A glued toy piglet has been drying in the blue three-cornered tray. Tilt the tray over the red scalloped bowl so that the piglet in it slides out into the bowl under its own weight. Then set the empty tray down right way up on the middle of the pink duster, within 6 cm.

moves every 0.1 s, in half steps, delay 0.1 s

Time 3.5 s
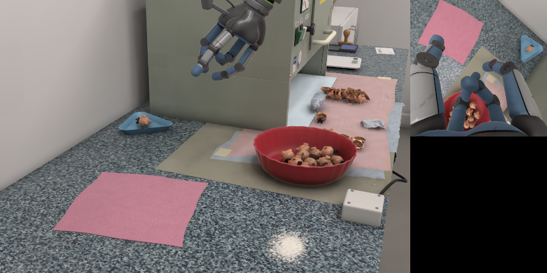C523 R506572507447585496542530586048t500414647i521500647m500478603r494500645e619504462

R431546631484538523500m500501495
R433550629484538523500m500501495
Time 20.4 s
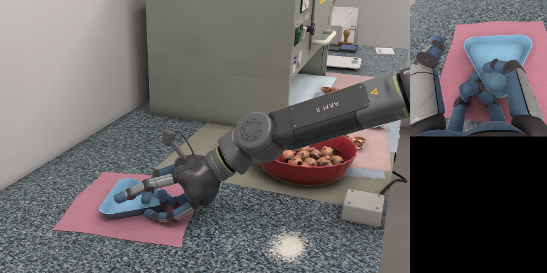C523 R477625456420560503550564559049t500414647i523500643m500479594r494499645e609551436

Ri508500502
hold
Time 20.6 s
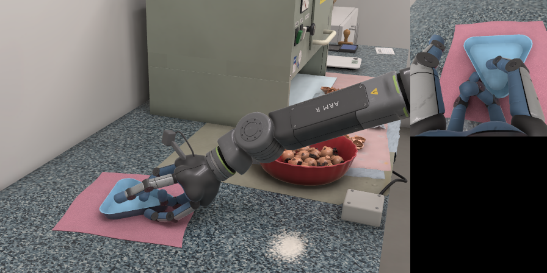C523 R477625456420560503550564559049t500414647i531500645m500479594r494499645e609551436

hold
R504496497
R509486496
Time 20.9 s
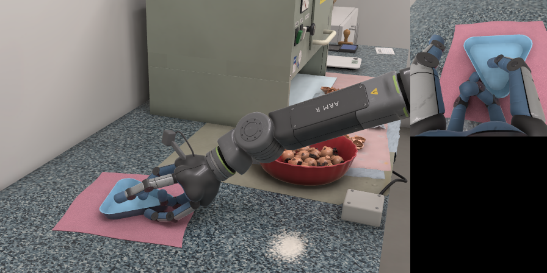C523 R477625456420560503550564559049t500414647i533500646m500479594r494499645e609551436

R521468494
R531446492
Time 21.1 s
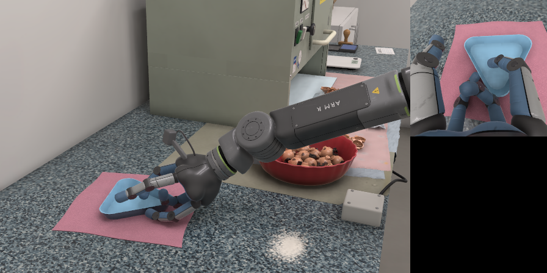C523 R478624456420560503550564559049t500414647i533500646m500479594r494500645e609550436

R541420492e540426484
R544398496
